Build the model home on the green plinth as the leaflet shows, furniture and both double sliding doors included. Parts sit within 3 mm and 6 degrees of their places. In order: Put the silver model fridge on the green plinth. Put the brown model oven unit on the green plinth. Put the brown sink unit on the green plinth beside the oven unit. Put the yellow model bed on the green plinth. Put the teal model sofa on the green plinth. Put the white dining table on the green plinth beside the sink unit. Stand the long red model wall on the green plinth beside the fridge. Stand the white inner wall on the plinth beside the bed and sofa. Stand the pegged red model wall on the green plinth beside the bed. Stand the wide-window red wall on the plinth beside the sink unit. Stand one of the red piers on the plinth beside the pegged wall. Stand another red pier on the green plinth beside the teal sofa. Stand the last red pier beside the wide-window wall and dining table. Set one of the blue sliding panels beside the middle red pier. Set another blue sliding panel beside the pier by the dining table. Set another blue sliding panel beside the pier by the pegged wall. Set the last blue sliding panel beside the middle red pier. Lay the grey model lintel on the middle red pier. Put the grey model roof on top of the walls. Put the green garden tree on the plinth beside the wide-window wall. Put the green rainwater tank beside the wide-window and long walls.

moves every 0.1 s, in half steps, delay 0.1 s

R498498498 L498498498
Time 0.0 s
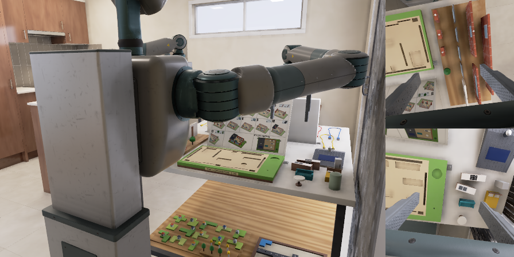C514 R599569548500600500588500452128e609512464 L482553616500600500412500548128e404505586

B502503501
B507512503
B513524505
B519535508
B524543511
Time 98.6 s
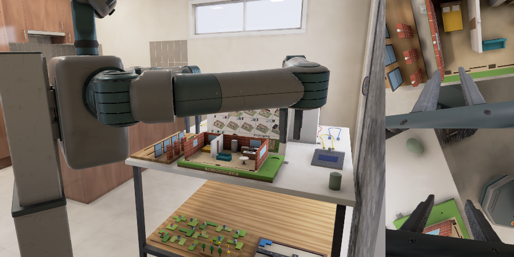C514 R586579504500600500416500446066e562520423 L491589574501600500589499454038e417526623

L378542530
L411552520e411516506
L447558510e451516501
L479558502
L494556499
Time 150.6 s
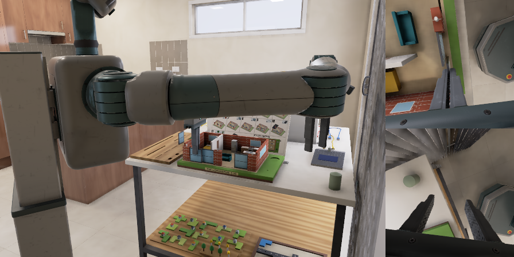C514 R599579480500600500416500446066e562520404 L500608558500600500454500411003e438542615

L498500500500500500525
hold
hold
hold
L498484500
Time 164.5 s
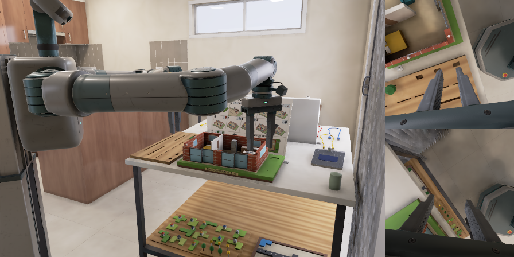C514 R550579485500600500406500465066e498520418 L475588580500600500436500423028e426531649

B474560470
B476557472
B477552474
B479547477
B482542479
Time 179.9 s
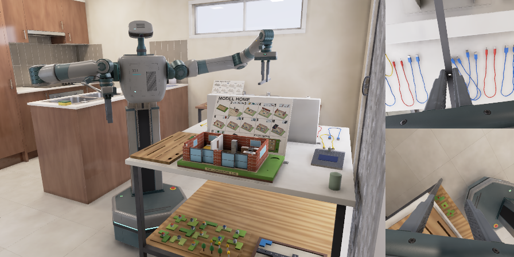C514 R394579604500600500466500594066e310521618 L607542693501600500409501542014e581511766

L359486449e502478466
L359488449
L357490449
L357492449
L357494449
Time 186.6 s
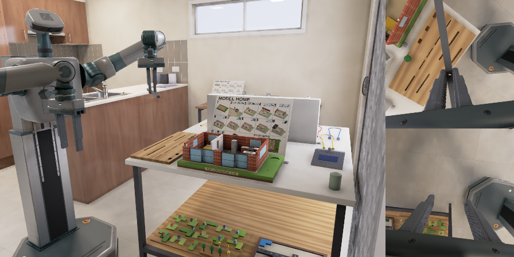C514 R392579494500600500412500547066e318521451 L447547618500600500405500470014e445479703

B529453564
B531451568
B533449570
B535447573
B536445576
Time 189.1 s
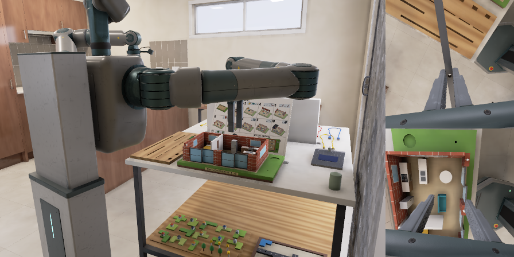C514 R544579553500600500445500417066e579521474 L427547620500600500520500402014e342479627

B523462552
B521465548
B519468543
B517472539
B515475534
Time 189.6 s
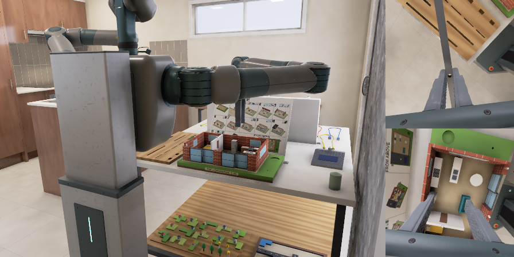C514 R552579574500600500461500408066e602521505 L424547618500600500538500407014e340479608

B513479528
B510483523
B508487518
B505490512
B503495507
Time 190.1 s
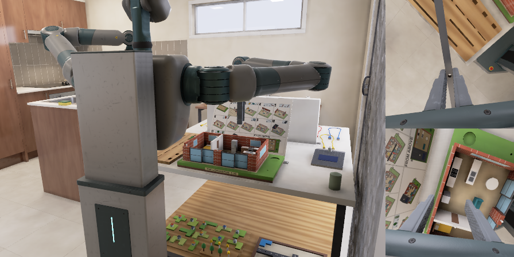C514 R555579586500600500470500405066e613521524 L423547618500600500546500411014e340479598

hold
hold
hold
hold
hold
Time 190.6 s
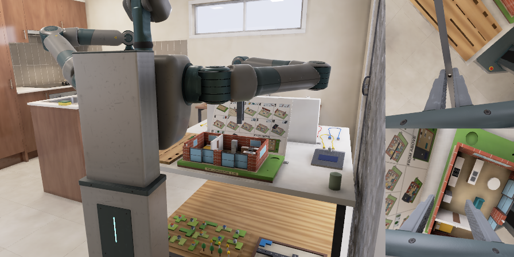C514 R555579586500600500471500404066e613521525 L423547617500600500547500412014e340479597

L524508482500506500500
L547520464500512500500
L576534443500522500500
L597542429500528500500e595468546
L611544419500530500500e615464550
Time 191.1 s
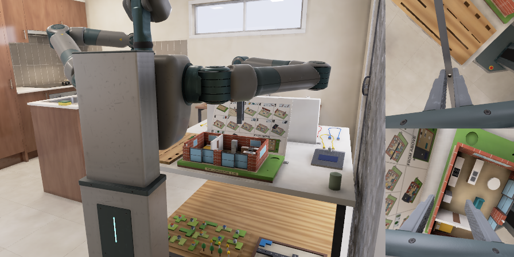C514 R555579586500600500471500404066e613521525 L432551611500600500539500408014e346477601

L616546414500532498500e633466549
L618544414500532498500e644474545
L618544414498532498500e655482541
L618542414498532498500e662490535
L618542414498534498500e668496526
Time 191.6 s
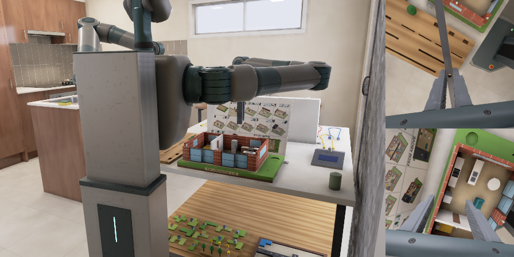C514 R555579586500600500471500404066e613522525 L459562593499600501515501401014e377469612

L616542412498534498500e670502516
L616542414498532498500e670512506
L618542414500532498500e670518495
L618544414500532498500e667526487
L616546416500532498500e661534477
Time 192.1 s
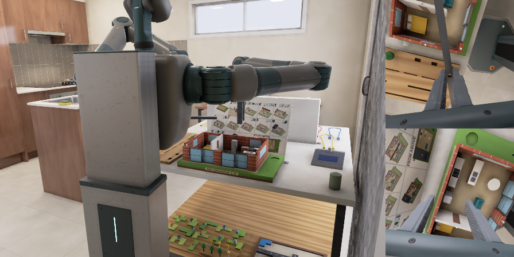C514 R555579586500600500471500404066e613521525 L486572574499600500489500401014e416469614

L616546416498532498500e655540468
L615550418498532498500
L613554419500532498500
L606562422501530496500
L596566431501528496500
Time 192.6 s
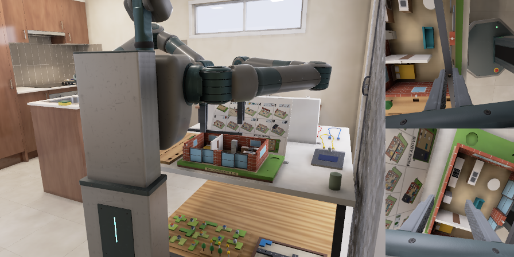C514 R555579586500600500471500404066e613521525 L514585554499600500462500407014e458481604

L568564450500520498500
L540554473500512498500
L516534491
hold
hold
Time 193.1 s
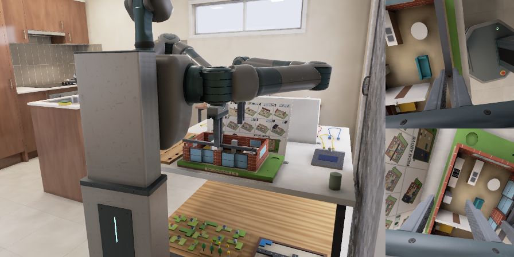C514 R555579586500600500471500404066e613521525 L524596547499600500454500411014e470489600

hold
hold
hold
hold
L494498501
hold
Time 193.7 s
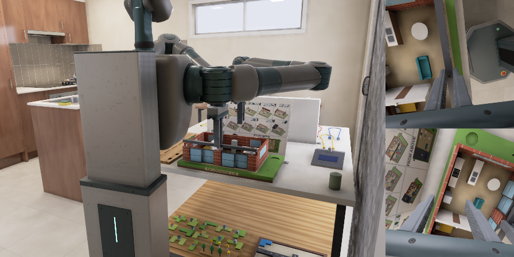C514 R555579586500600500471500404066e613521525 L524596547500600500454500411014e470490600

hold
hold
hold
L498502498
L498506498500498500500
L498508498e504504499
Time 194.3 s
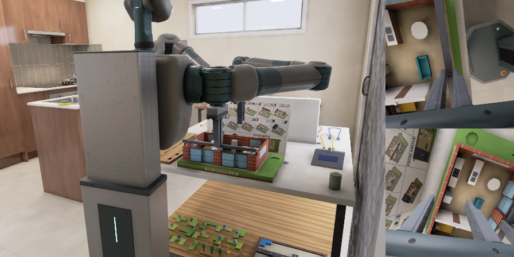C514 R555579586500600500471500404066e613521525 L524597547500600500454500411014e470490600

L498508500e502502498
hold
L498502502
L498502500
L498506500
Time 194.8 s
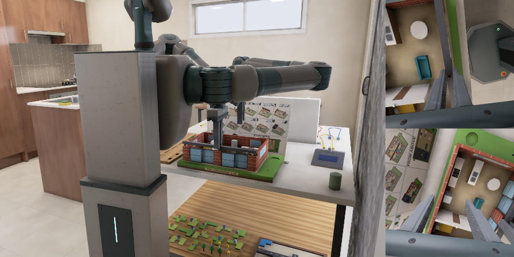C514 R555579586500600500471500404066e613521525 L524598547500600500454500411014e471490599

L498508500
L498510500
L498508498
L498508498
hold
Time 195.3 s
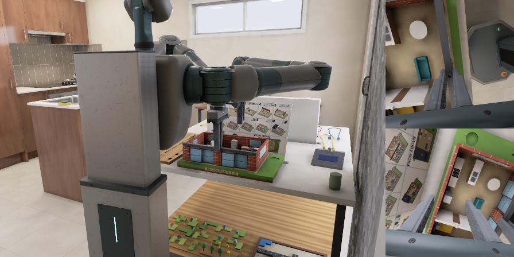C514 R555579586500600500471500404066e613521525 L524600547500600500454500411014e471491599

L496502499
hold
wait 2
R498498500500500500476 L498500500500500500525
hold
hold
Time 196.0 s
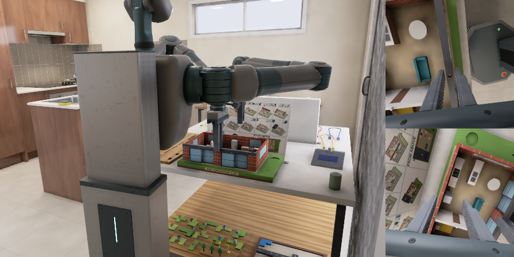C514 R555579586500600500471500404043e613521525 L524601547500600500454500411036e472492599

hold
R511500496500506500500 L494484501
R534504492500518500500 L491458504
R567508488500534500500 L475436524
R597514484500550500500 L448424551
R617516481500560500500 L422428579
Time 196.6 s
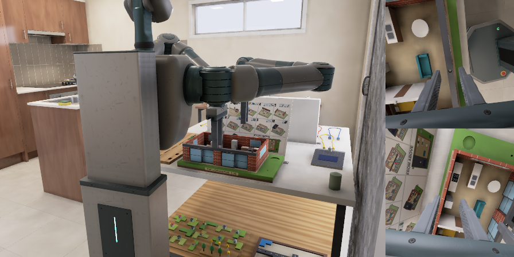C514 R563581585500600500458500409042e616523517 L521593550500600500454500411039e464486603

R628518481500566498500 L407438592
R632518482500568498500e521504422 L402450600e365470560
R632518480500568498500 L399456603e360476553
R632518478500568498500 L399462603e355484548
R632518478500566498500 L399466603e354494542
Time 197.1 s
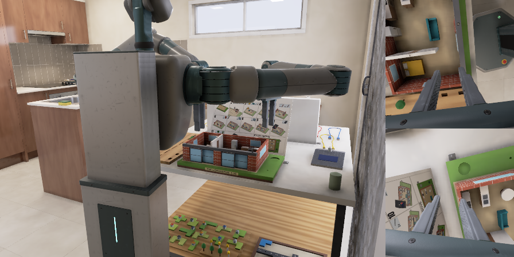C514 R593585581499600500418499443042e621524499 L501581572500600500454500411039e432479616

R634520480500566498500 L399470605e353502533
R634520480500566498500 L398474607e353506523
R632522480500568498500 L396480607e355512515
R630524480500566498500 L397484605e360518508
R630526480500566498500 L397492605e365526503
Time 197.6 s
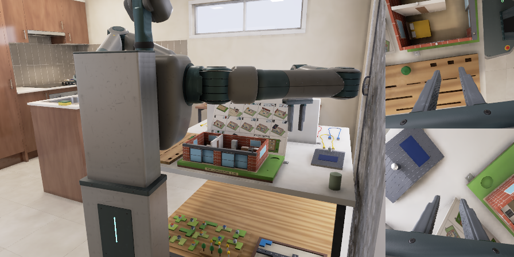C514 R621590578499600500401499487042e622525492 L480575594500600500454500411039e404479621

R630530480500566498500 L399500603e378530497
R626538481500564498500 L412514589e401534498
R619546484500560498500 L437526563e435534500
R598550486500548498500 L462528538e467526502
R567550490500534498500 L483518515
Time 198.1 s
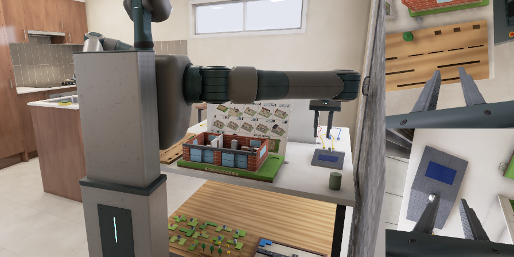C514 R650598573499600500407499538042e622528493 L460577615500600499454500411039e378486620

R535536496501518496500
R513518498
R500504500
hold
hold
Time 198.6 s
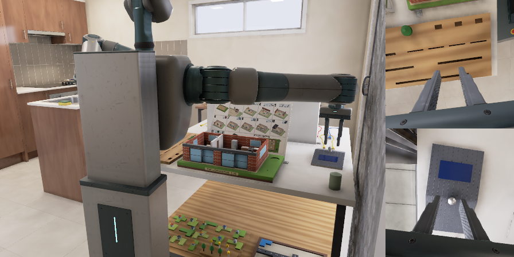C514 R660606572500600500414500552042e621531496 L458579617500600500454500411039e376487620

R496498501500500500500
R495504503
R493516507
R490530508
R493538505
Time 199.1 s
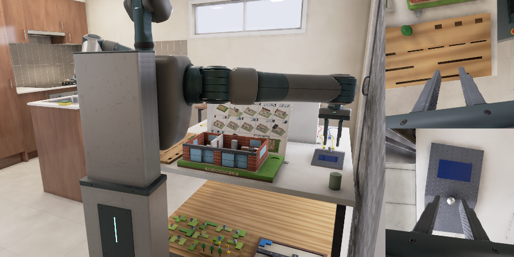C514 R660607573500600500414500552042e621531496 L458579617500600500454500411039e376487620

R496532501
R498516500
hold
hold
hold
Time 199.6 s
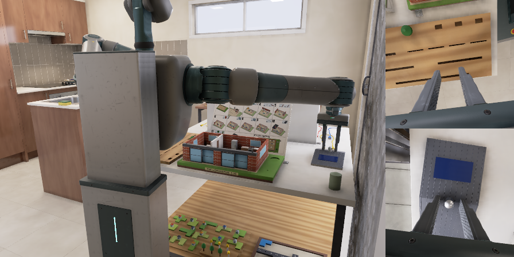C514 R659613574500600500414500552042e621534498 L458579617500600500454500411039e376487620

hold
hold
R494496499
hold
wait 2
R498496500498500500469
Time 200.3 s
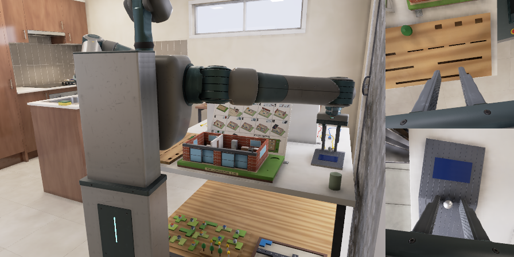C514 R659613574500600500414500552042e621534498 L458579617500600500454500411039e376487620

hold
hold
hold
R496492497
R496472497
R498446498500500500490
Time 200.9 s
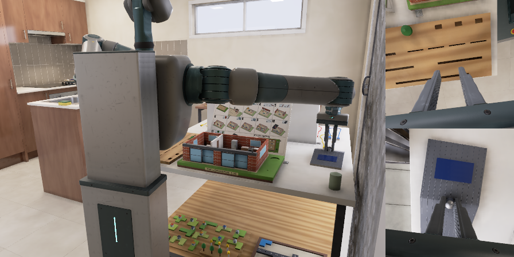C514 R659613574500600499414500552017e621534498 L458579617500600500454500411039e376487620

R498422500
R498410500
R496406499
R496406499
R496408499
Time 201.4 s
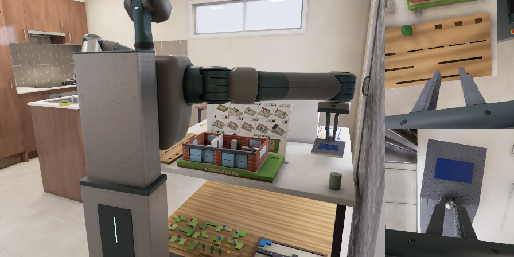C514 R659598574500600499414500552017e621528497 L458579617500600500454500411039e376487620

R496408499
R496406499
R496406499
R498408500
R496406499
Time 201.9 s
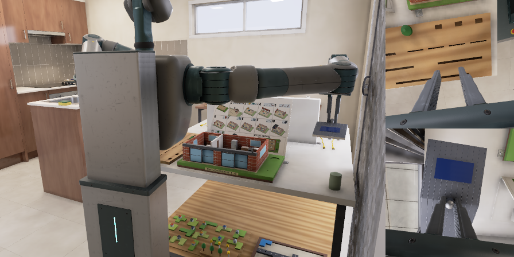C514 R658577574500600499414500552017e621521498 L458579617499600500454500411039e376487620

R486396501
R467388502e492452511
R436390504
R406402505500498500500e495452493
R382422508e494454487
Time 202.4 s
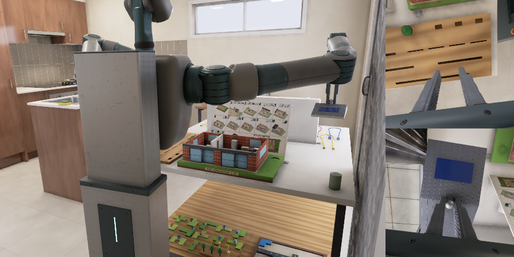C514 R654555574500600500414500552017e620512500 L458579617499600500454500411039e376487620

R368442508e494456487
R360462508500498502500e494460491
R354476509e494470499
R352486509500498502500e495478507
R351494511500498502500
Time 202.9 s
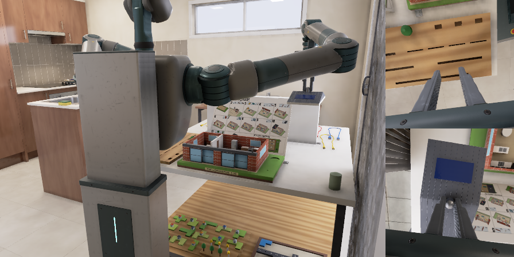C514 R625542576501600500414501550017e619502496 L458579617499600500454500411039e376487620

R351502511
R351508511500498502500
R351514511
R351518511500498502500e486486552
R351522511e483486560
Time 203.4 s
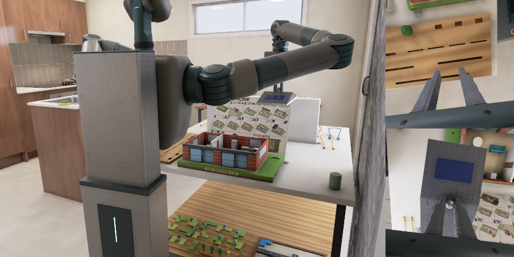C514 R592543579501600500413501549017e618500502 L458579617499600500454500411039e377487620

R352526509500498502500e477482567
R354532509
R356536510500498502500
R358542510
R358546510
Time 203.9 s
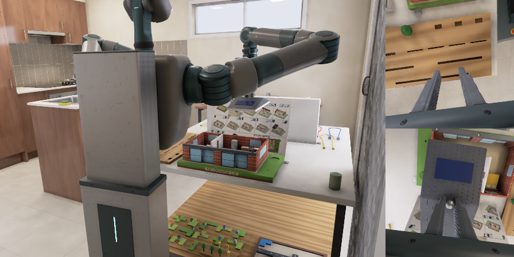C514 R557550581501600499412502548017e611495521 L458579617500600500454500411039e377487620

R360552510499498504500e451498599
R364558509
R368566508502498502500e442524605
R375574507502498502500
R387586507
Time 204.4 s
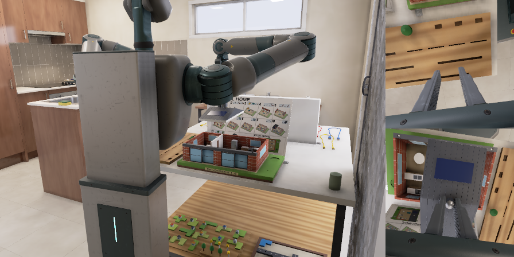C514 R530562583501600499412501547017e601496538 L458579617500600500454500411039e377487620

R406594505500498502500
R437588500
R465570500
R488540498
R496516497
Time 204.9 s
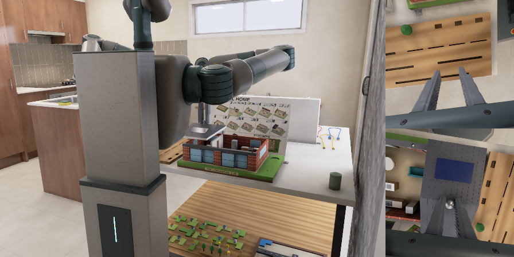C514 R511581585501600499411501546017e590506555 L457579617500600500454500411039e377487620

hold
hold
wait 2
R502498498
hold
hold
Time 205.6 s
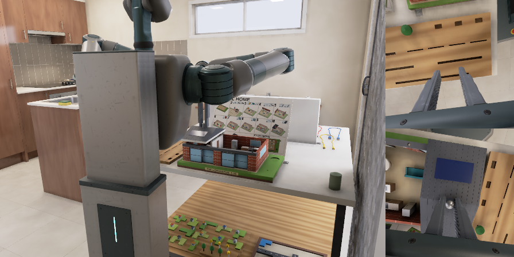C514 R511583585500600499411500546017e590508556 L458579617500600500454500411039e376487620

hold
R500504498
R500510498
R500514498
R500512498
R499512496
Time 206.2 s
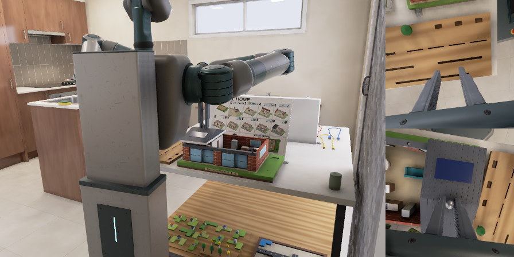C514 R511585585500600499411500546017e590509556 L458579617500600500454500411039e376487620

R499510496
R498506498
hold
hold
R500502498500500500525
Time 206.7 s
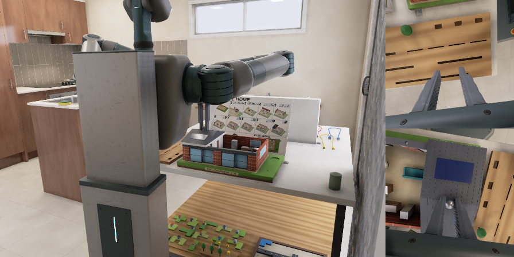C514 R511587584500600499411500546017e590511556 L458579617500600500454500411039e376487620

hold
hold
hold
R500486498
R500462498
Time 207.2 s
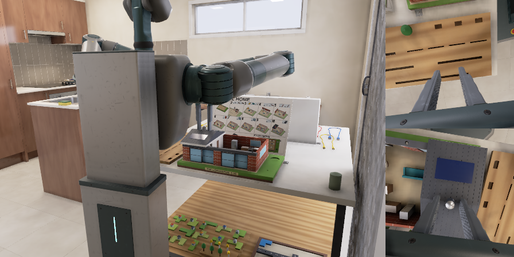C514 R511588584500600499411500546042e590511556 L458579617500600500454500411039e377487620

R513438494e510458481
R536424482
R567428470
R595442459
R602468458
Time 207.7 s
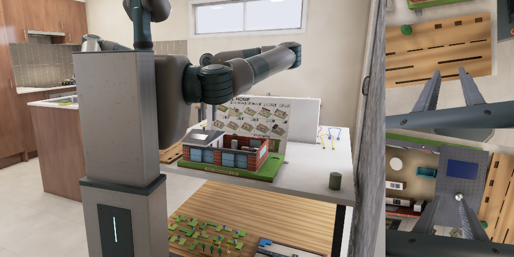C514 R519574582500600500411500546042e595503549 L457579617500600500454500411039e376487620

R584492467
R551506477
R522506490
R505502497
hold
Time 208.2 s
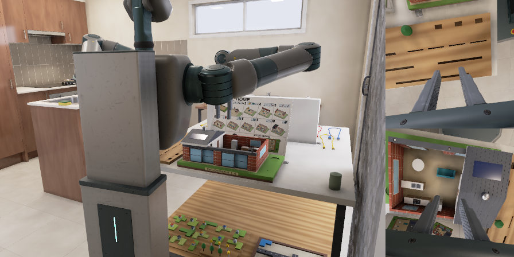C514 R533573576500600499411500546042e606504534 L458579617500600500454500411039e376487620

hold
hold
B498503500
B493510502
B486521503
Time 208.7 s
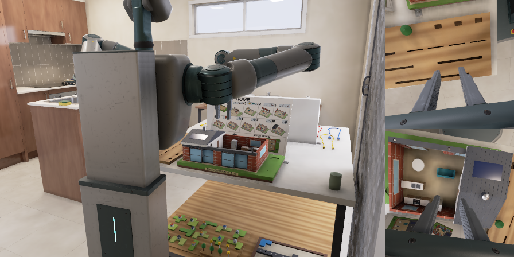C514 R533573576500600499411500546042e606504534 L457579617499600500455500411039e376487620

B478531505
B472540506
B468546507
B465549507
B465550508
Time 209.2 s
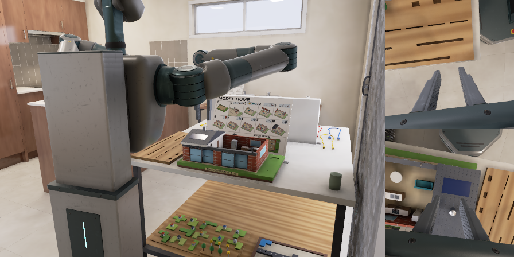C514 R506572571500600499410500544042e583504531 L429579611500600500456500410039e352487613

B466548508
B469544507
B473538506
B480530504
B487520503
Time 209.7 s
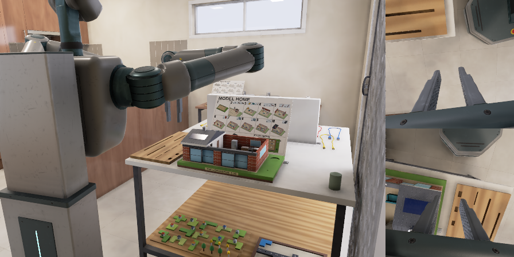C514 R474572565500600499409501542042e552504527 L397579602500600500459500409039e319487603

B494509502
hold
hold
hold
hold
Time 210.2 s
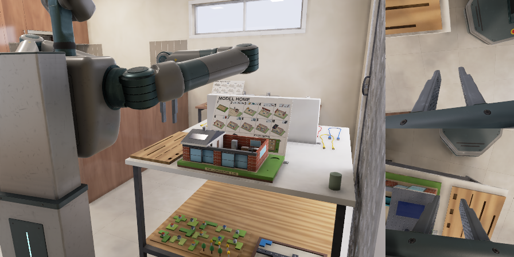C514 R472573565500600499409500541042e546504526 L394579602499600500459500409039e312487601

hold
hold
hold
hold
R510508522498500502515
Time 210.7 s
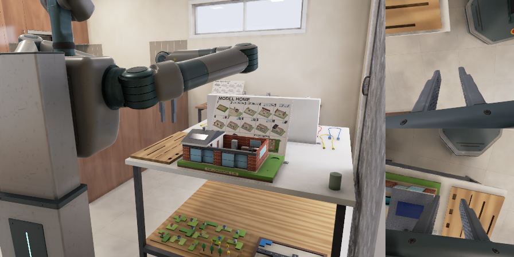C514 R471573565500600499409500541042e546504526 L393579601500600500459500409039e312487600

R519518548493500503500
R533530582489500504500
R542536603487500506500
R549540619487500506500
R552542624486500508500e463532554
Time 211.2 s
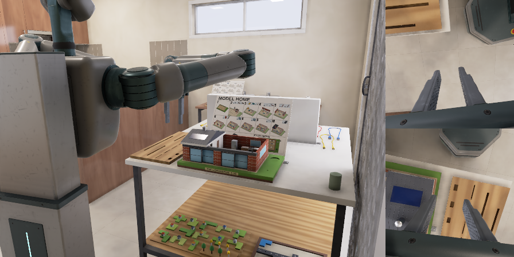C514 R478579583496599490409500541057e543511532 L393579601500600500459500409039e312487600

R552542624486500508500
R550542621489500506500
R547542617489500504500
R544544610489500504500
R541544597491500504500
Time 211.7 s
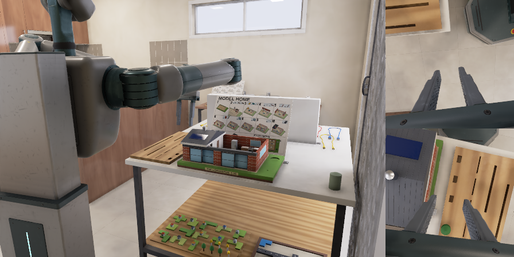C514 R488588608491597480409500541057e534517544 L393579601500600500459500409039e312487600

R535544584493500505500
R531542575493500503500
R527550564494500501500
R521564553496500499500
R514574535498498500500
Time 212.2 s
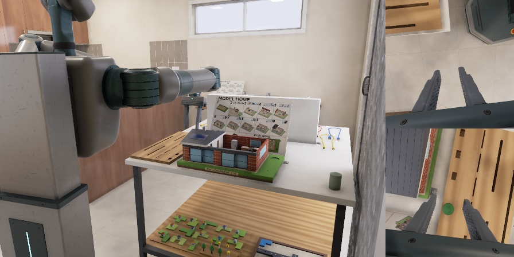C514 R496599627487595472409500542057e514525559 L393579601500600500459500409039e312487600

R507570516
R502560502
R501552496502500498500
R501540496
hold
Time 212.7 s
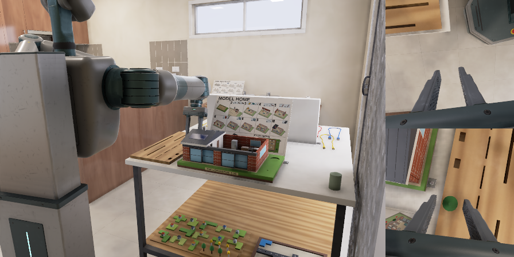C514 R497614631487595472409500541057e503535565 L393579601500600500459500409039e312487600

R498506498
hold
hold
hold
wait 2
R497496493
